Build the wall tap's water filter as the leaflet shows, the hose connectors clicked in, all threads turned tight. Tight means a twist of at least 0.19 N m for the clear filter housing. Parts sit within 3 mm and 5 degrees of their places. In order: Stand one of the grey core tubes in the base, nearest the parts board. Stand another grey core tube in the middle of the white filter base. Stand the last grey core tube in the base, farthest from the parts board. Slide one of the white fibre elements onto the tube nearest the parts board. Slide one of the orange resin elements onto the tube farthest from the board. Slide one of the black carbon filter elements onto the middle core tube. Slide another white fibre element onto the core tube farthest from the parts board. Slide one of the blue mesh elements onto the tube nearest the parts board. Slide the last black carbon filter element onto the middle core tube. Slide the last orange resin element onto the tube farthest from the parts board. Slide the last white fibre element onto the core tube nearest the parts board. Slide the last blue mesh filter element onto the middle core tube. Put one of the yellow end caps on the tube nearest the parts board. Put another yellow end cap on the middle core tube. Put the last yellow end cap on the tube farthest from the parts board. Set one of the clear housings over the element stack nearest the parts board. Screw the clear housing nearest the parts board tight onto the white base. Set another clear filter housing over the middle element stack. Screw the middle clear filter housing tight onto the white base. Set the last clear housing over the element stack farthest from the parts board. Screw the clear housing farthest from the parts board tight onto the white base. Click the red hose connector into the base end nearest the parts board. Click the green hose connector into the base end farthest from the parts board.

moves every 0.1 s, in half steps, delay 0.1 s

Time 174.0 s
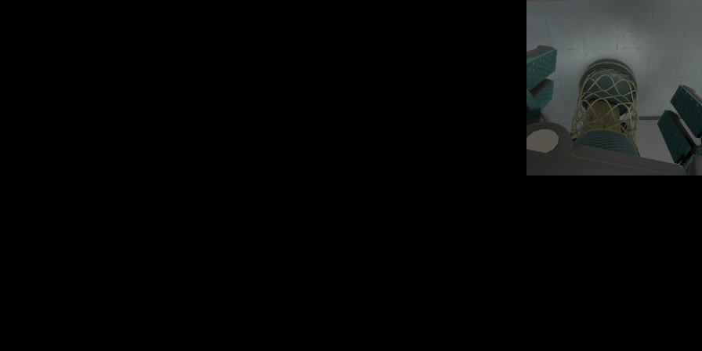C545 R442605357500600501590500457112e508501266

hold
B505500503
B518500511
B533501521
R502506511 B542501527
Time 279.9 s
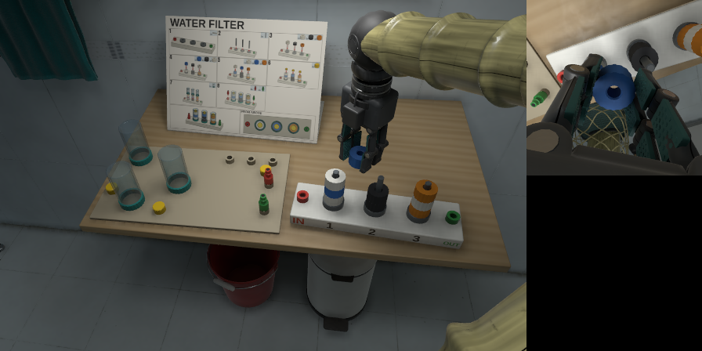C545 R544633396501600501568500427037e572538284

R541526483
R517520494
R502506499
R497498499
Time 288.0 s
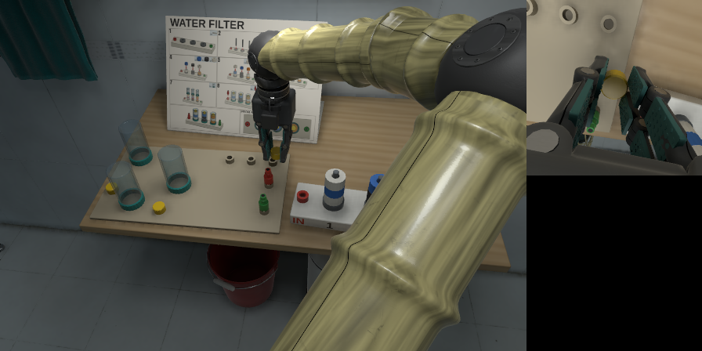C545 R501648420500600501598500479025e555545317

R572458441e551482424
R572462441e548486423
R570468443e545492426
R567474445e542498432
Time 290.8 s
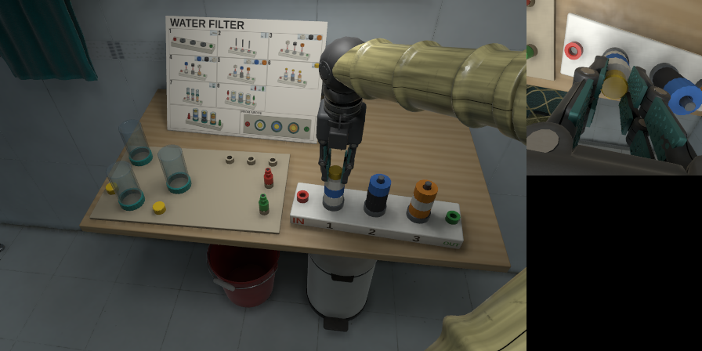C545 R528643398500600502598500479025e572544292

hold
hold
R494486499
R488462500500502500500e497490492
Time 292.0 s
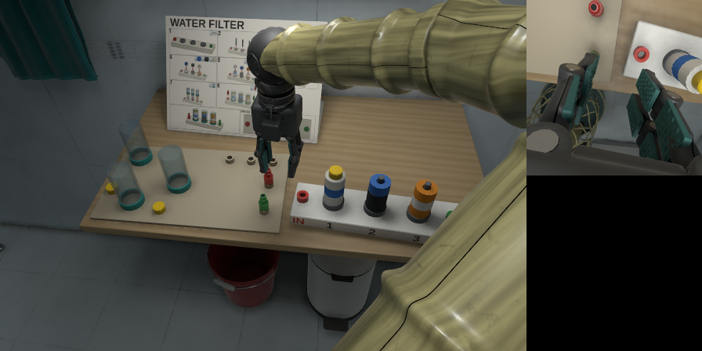C545 R495640399501600502596499473044e554535307

R392532503499504503500e440492558
R394532502499506503500e436494559
R395532504500506500500e433496558
R393532505500506500500e428500559
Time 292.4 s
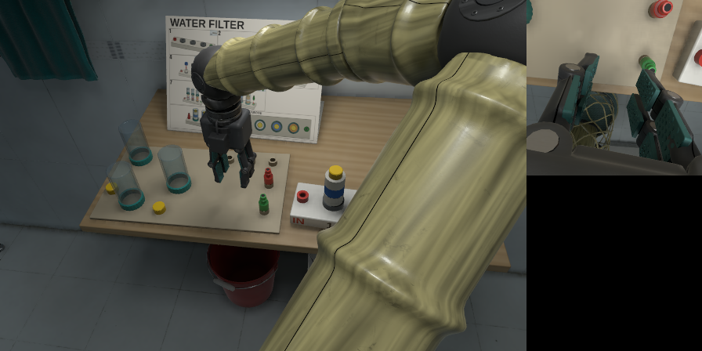C545 R471648400501600501595500469044e539533320

R393530505e426502555
R395530504501504502500e424504552
R398532502501506502500e423506550
R403534501500506500500e425510549
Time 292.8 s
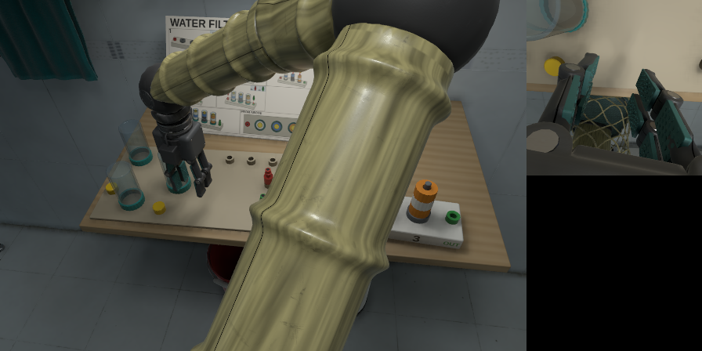C545 R450654400501600501594499466044e526533330

R417536504500504500500e433514544
R438538504e448516534
R462528501501502502500
R487512499
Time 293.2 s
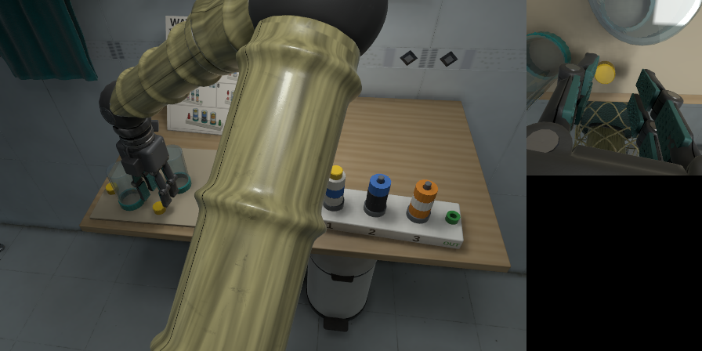C545 R431663401501600501593499463044e509537340

hold
hold
hold
R500514500
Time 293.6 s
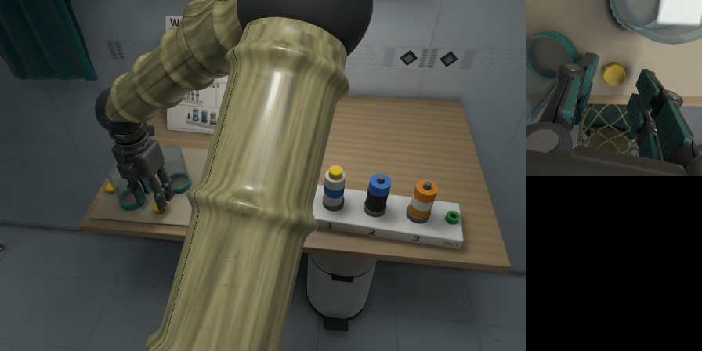C545 R431664401501600501593500462044e509537340

R500526500
R500532500
R500528500e500516512
R499520498e502514511
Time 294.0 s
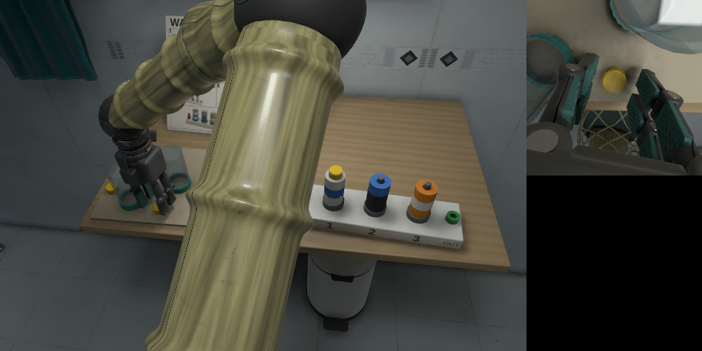C545 R431669401501600501593500462044e508538342

R499512498e499508506
Re498502501
hold
R500500500500500500478
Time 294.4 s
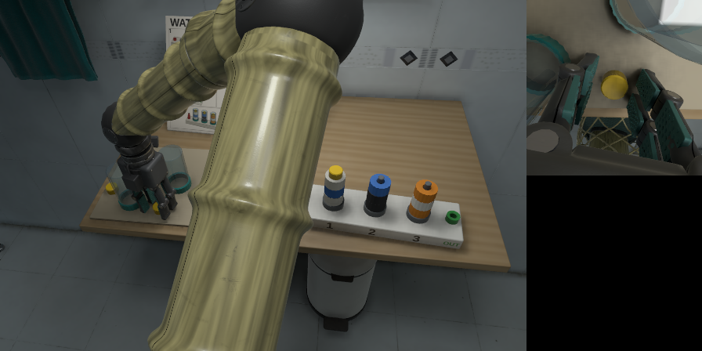C545 R431672400501600501593500462044e508541344

hold
R500500500
hold
R500496500
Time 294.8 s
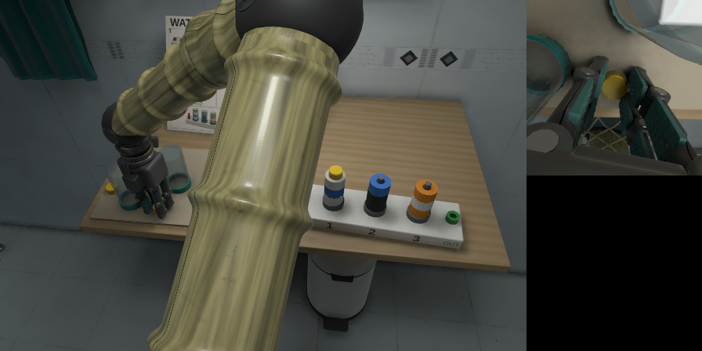C545 R431672400501600501593500462025e508541344

R504474499
R512450500
R534434497
R559430495e562472452
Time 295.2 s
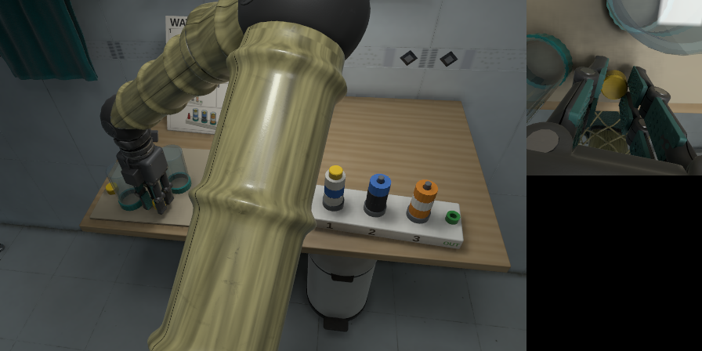C545 R433665400501600501593500462025e512535338

R582440494e579482449
R598456493e580486448
R605466493e579492446
R607474492e577496445
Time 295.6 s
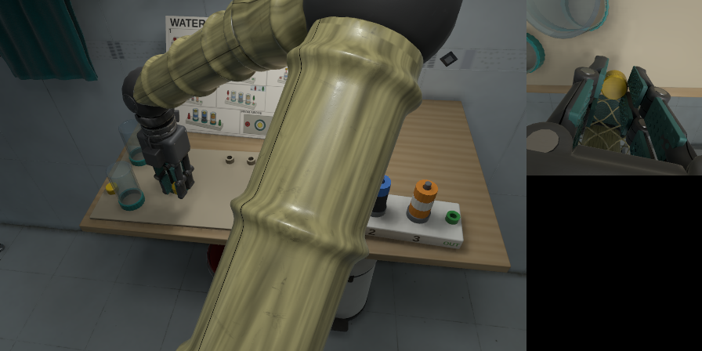C545 R452652399501600501593500462025e530532327

R605476493e572500446
R605476493e571502444
R604476492e568506444
R606476491e563506442
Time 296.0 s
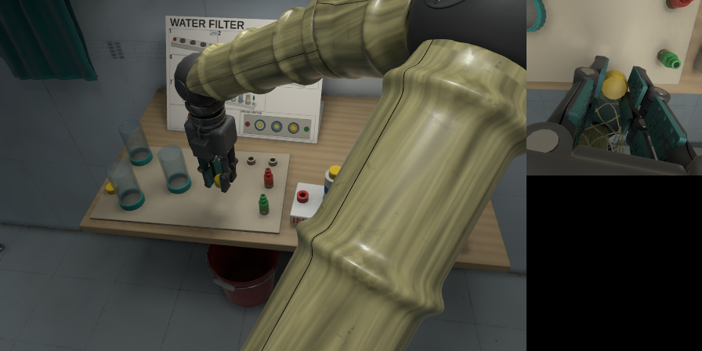C545 R475647398500600501593500462025e546533314

R607476492e560508442
R605476493e557510444
R605478493e552512445
R608476494e549512444
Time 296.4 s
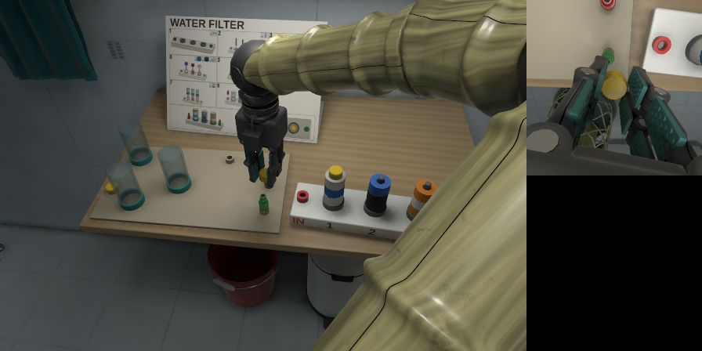C545 R499641396500600501593500462025e560535300

R605476493e546514446
R605476493e543516448
R605476493e539518451
R605478493e534518454
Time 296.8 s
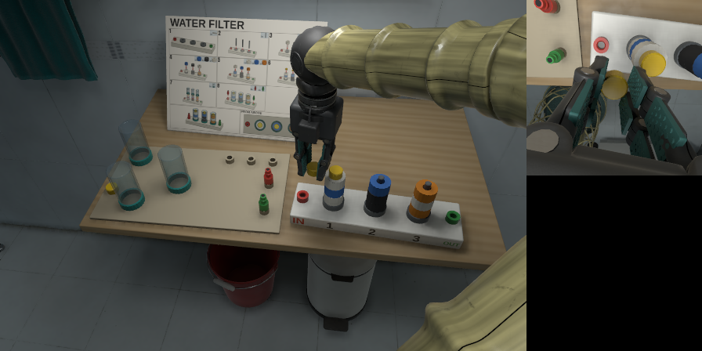C545 R523636395500600501593500462025e570539288

R604486494e532518458
R595496493e529520467
R572514496499500498500e522522483
R547528498
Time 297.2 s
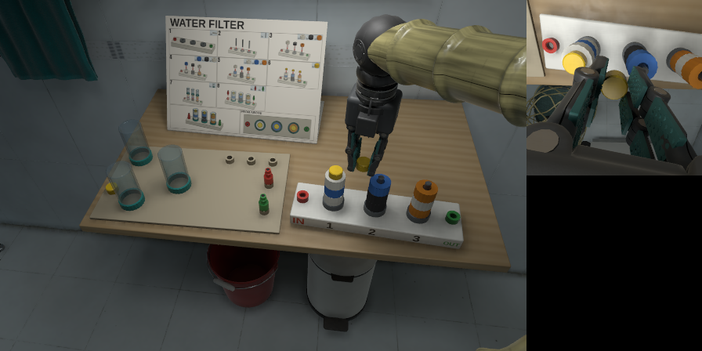C545 R545634394500600501593500462025e577544281

R521522499
hold
R497498499500500500500
hold
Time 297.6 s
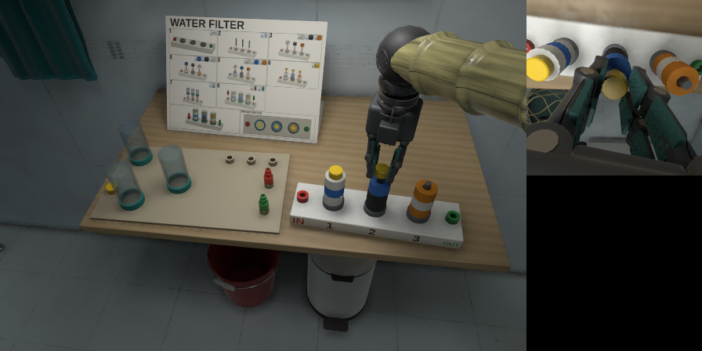C545 R550637394501600501593500463025e578546281

R498502501
R498508501502500499500
R498512501503500498500
R498516501503500498500
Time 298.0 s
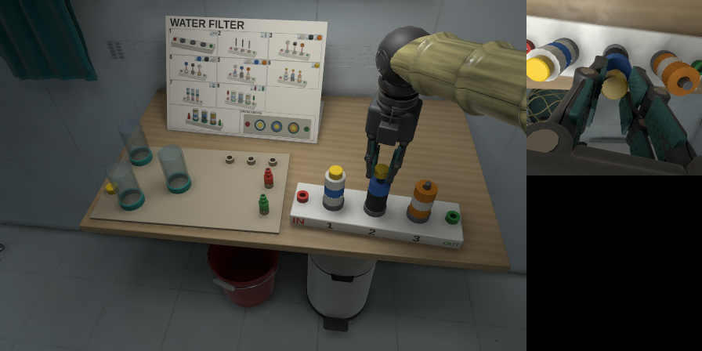C545 R550638394501600501593500462025e578546281

R498518501
R500518500
R503516501
hold
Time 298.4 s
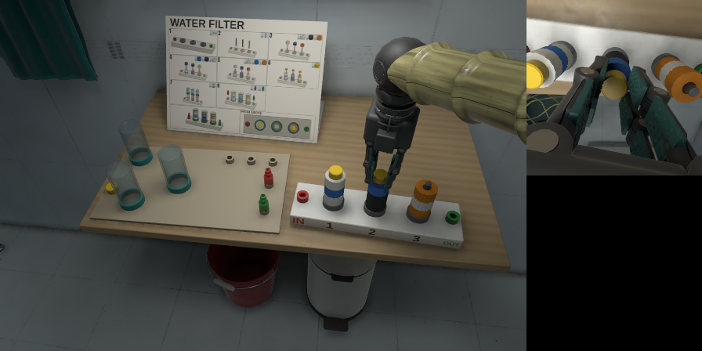C545 R550643394501600503593500463025e578547281

R500502500
hold
hold
R500502500500500500519
hold
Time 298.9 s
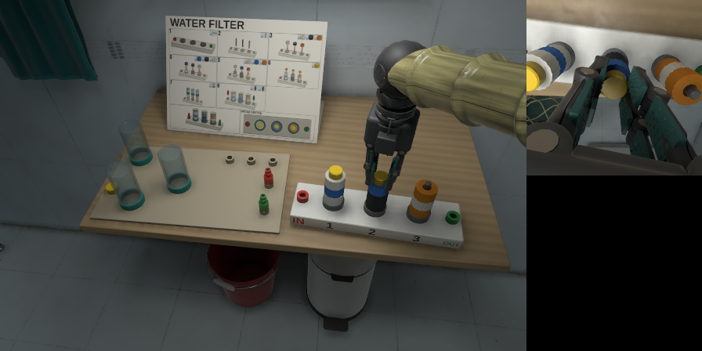C545 R550643394501600503593500463025e578547281

hold
R497500499
R497486499
R498462501500498500500e500494488
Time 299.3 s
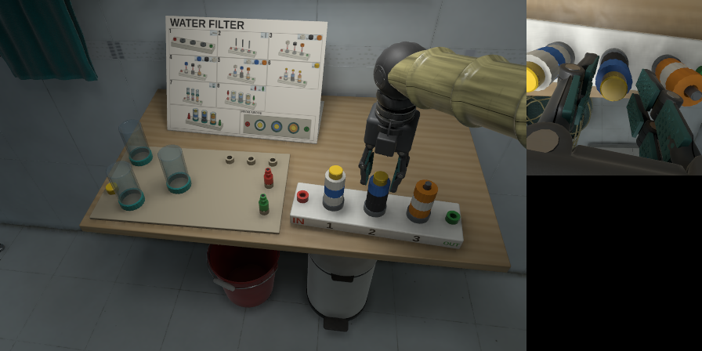C545 R550642394501600503593500463044e578546281

R498436501500496500500e498488482
R499416498500494500500e494478480
R497402499500492500500e490470480
R496396501500490500500e486470483
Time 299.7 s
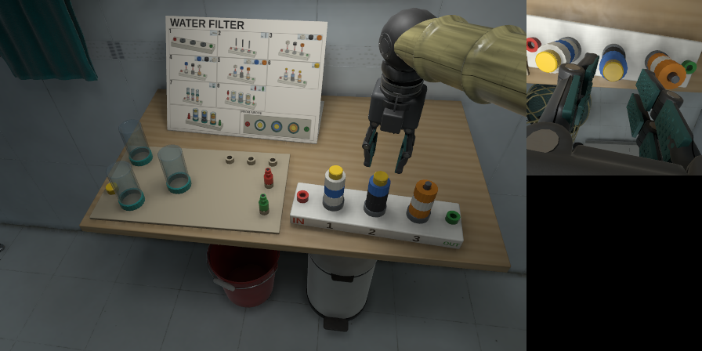C545 R550625394501600503594500467044e577542277

R479404504500490500500e481470493
R449426509498488501500e473470510
R421456514497486499500e470472527
R401486517499486498500e469476537
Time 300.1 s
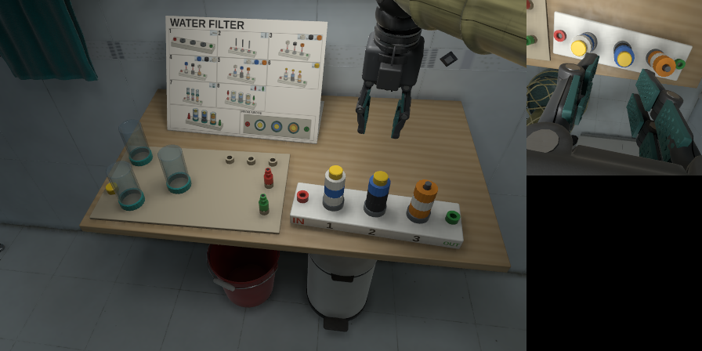C545 R540609395501600503597500476044e572536278

R395504518500486500500e466480543
R396512515500484500500e466484546
R396512515500484500500e464486547
R394510517498484501500e461486549
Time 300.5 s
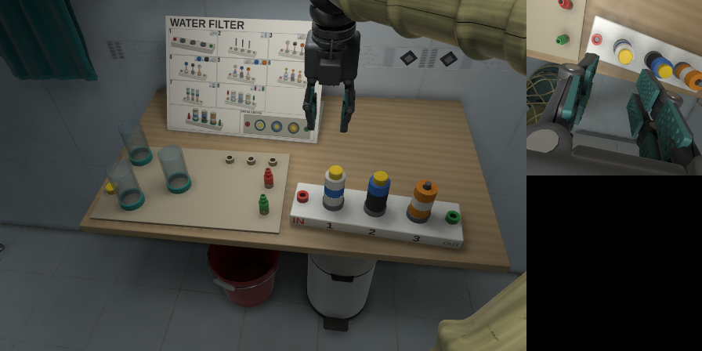C545 R517611399501600503599499487044e564531288

R394510517498484501500e459488551
R394510517501486502500e457488552
R397510517501486502500e456490550
R397508517501484502500e453492552
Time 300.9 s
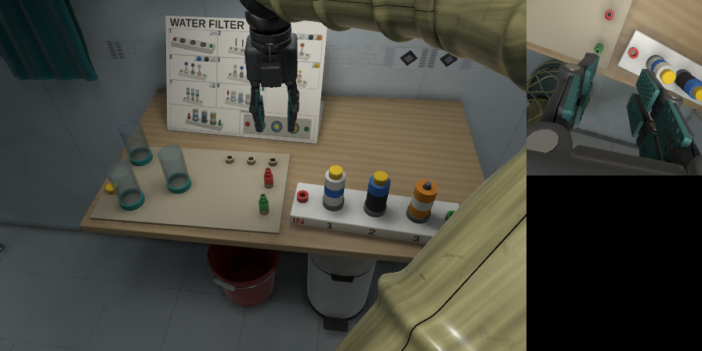C545 R493613402501600502600499499044e554528300

R394510517500484500500e449494554
R396510515500486500500e447496554
R395510518500486500500e444498553
R397508517501484502500e442498554
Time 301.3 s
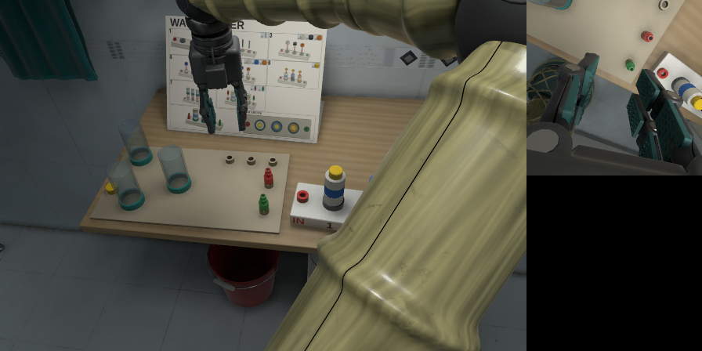C545 R470615406501600502599498510044e541527312

R396510515499484503500e441500553
R396510515498486501500e438504552
R394510517500484500500e434506553
R397510517501484502500e433506548
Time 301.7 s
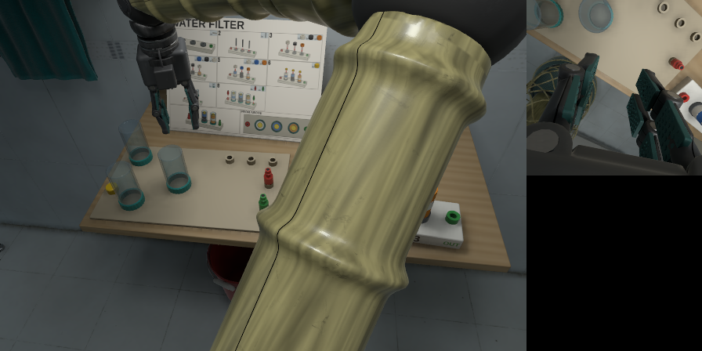C545 R447618409501600501597499522044e527528324

R396510515501486502500e431508547
R396510515500486500500e429512549
R397510517500484500500e428514547
R395512518500484500500e426518544
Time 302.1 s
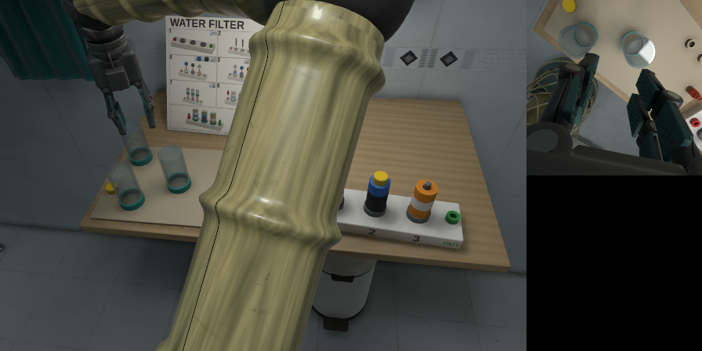C545 R426620412501600501595499532044e515529332

R397514517501486502500e424520540
R398522516501486502500e424524540
R415542512501486502500e435530540
R443572508500488500500e457538537
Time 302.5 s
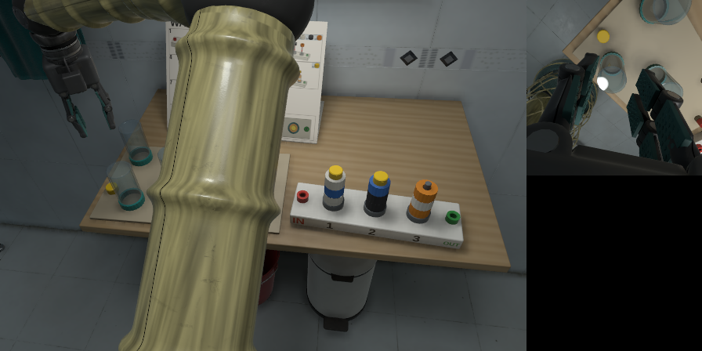C545 R402626416501600501590499544044e494535344

R472596504500490500500e476546537
R492606503501490502500e492546532
R500604500501490502500e497544528
R502600499500492500500e496544527
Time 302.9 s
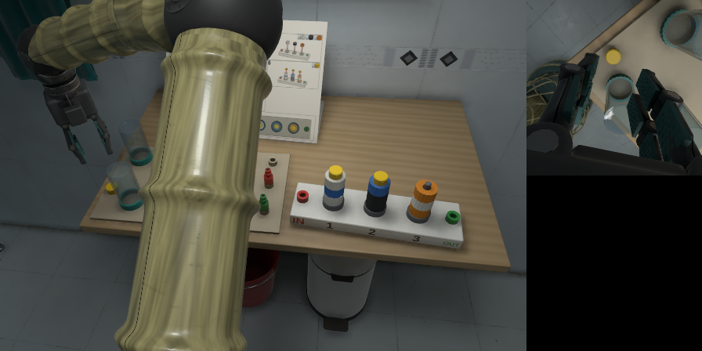C545 R398648416501600500586499551044e490546351

R500586500500494500500e495540522
R500570500500494500500e495534518
R502546499e498522511
R502518499e501508504
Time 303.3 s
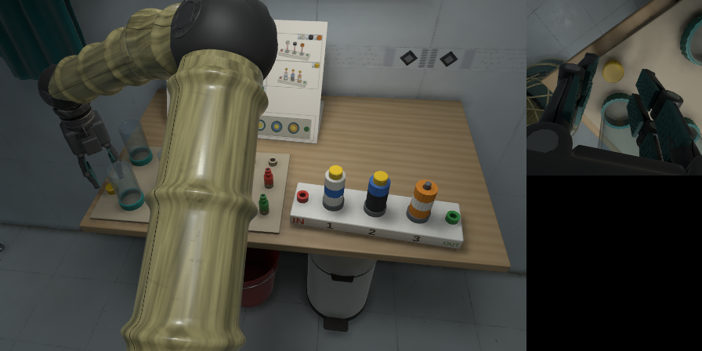C545 R398664417501600500584499554044e488553355

hold
hold
R500500500
R497508499
R497520499
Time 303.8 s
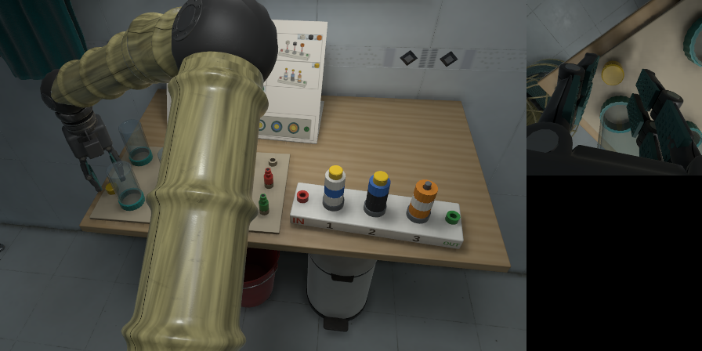C545 R398664416501600500584499554044e488553356

R497528499501500502500
R499530498
R502524499
R500516500
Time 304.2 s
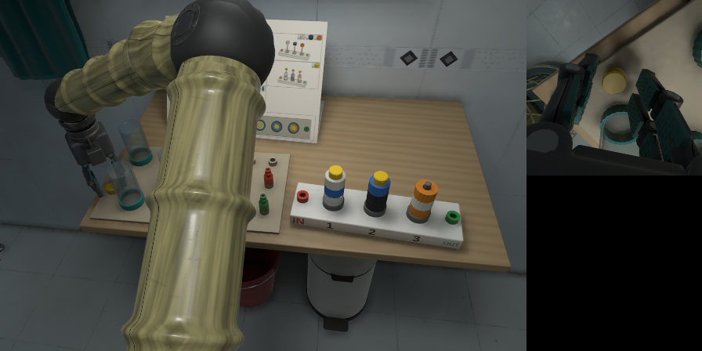C545 R398671416500600501584499554044e487556357

R498508501
hold
hold
R500500500500500500478
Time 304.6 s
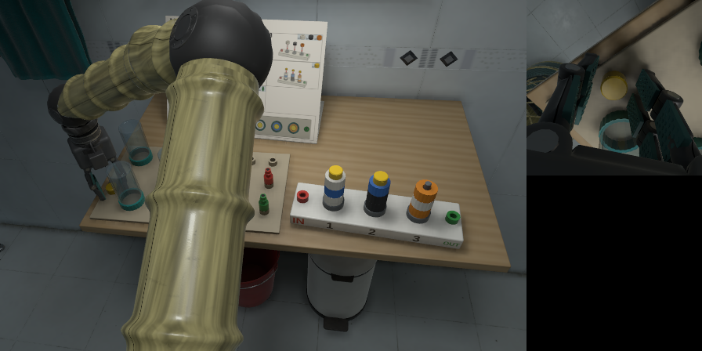C545 R398672416500600501584499554044e487557357

hold
hold
hold
hold
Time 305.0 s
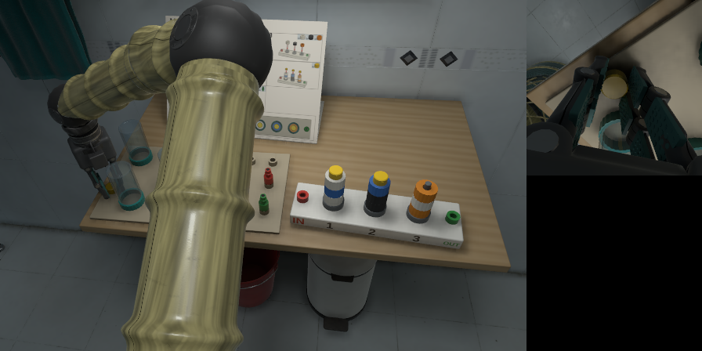C545 R398672416500600501584499554025e487557357

hold
R499486498e505496497
R501462497e509484492
R502436499e511470483
R500414500e510462479
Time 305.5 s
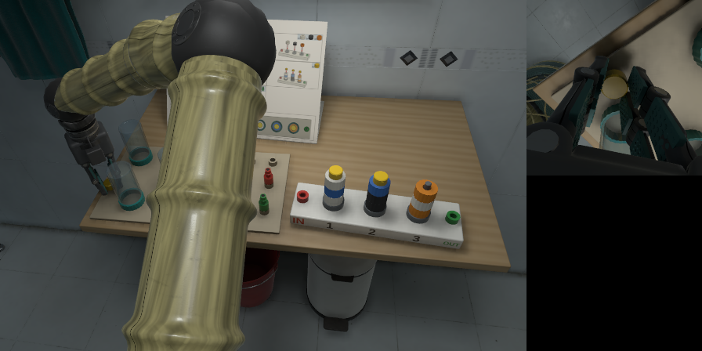C545 R398664416500600501584499554025e488553355

R500402500e512458475
R504394499e513454472
R517398496499502498500e521456470
R534402494e535456465
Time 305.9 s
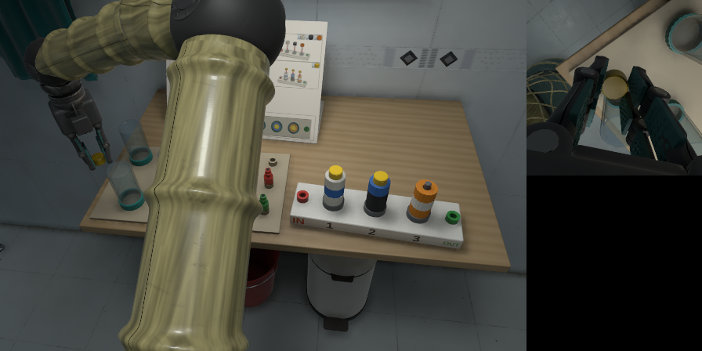C545 R399642416501600501584499554025e492543349

R558420491e553460463
R579440486e570468461
R596466483500502500500e581478459
R603490483e582488461
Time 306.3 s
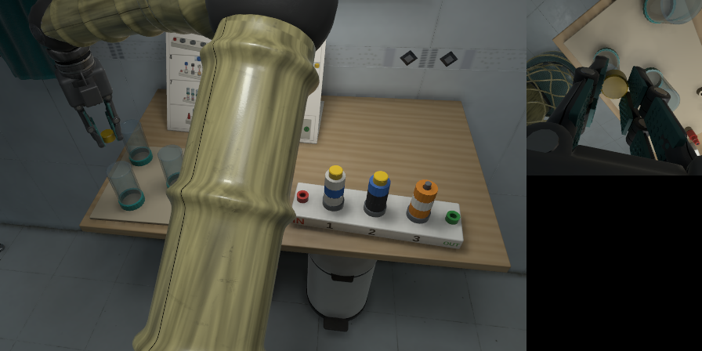C545 R416629413500600501585499553025e507536341

R606500483e583494463
R605504482e580498462
R603504483499502498500e578500459
R603504483e575502458
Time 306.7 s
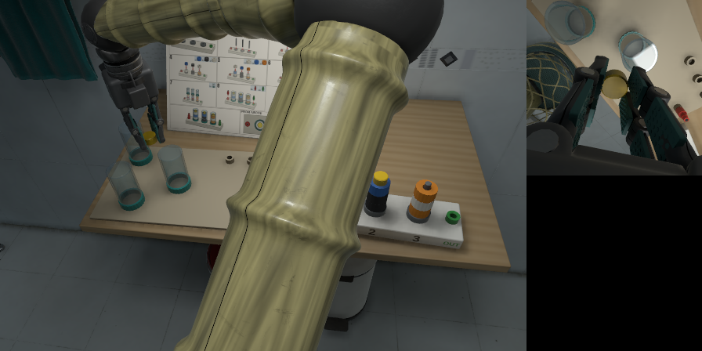C545 R439629410500600501585499552025e525535332

R606504483e576504455
R605504482500502500500e574506452
R605504482e571508451
R603504483499502498500e568510451
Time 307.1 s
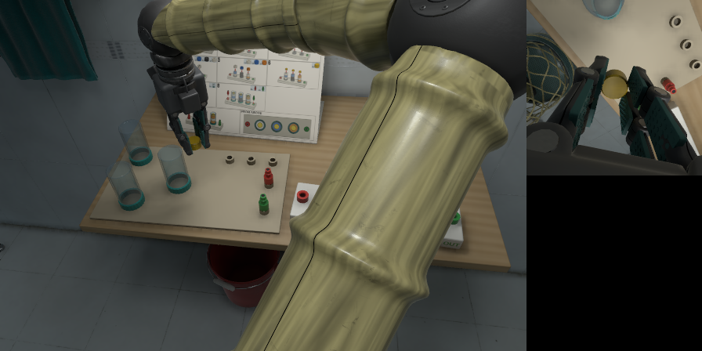C545 R460630406500600502586499551025e538536324

R603504483e564512449
R606504483e563514447
R605502482500502500500e561516446
R605504482e558516446
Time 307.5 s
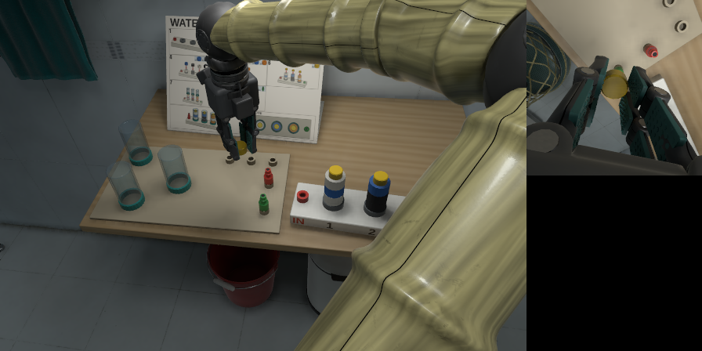C545 R487630402500600501586499550025e557540309

R603504483e554518448
R603504483499502498500e552520447
R603504483e549522447
R603502483e546522446
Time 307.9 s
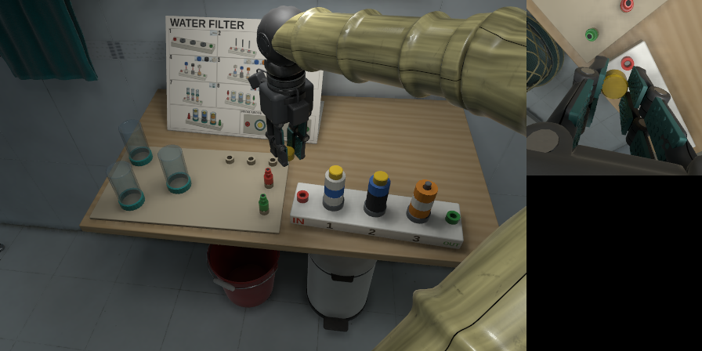C545 R510631399500600501587499550025e570545297

R605502482499502498500e543522446
R603504483e540524448
R605504482e538524449
R603504483500502500500e535524451
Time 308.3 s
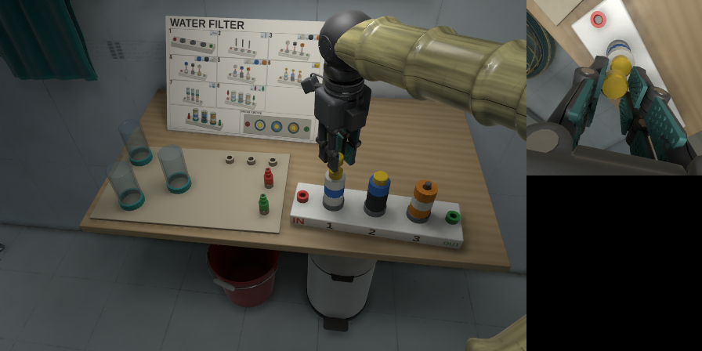C545 R534632395500600501587499549025e579550285

R603504483e532524453
R605506482499502498500e528526455
R602506484e526526459
R597510484e523524466
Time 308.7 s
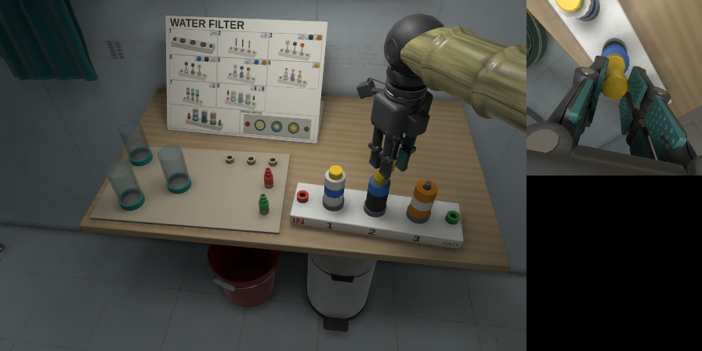C545 R557633391500600501588500548025e586556275

R581514485e519522474
R562520488501502497500e514520481
R536518493
R513508498
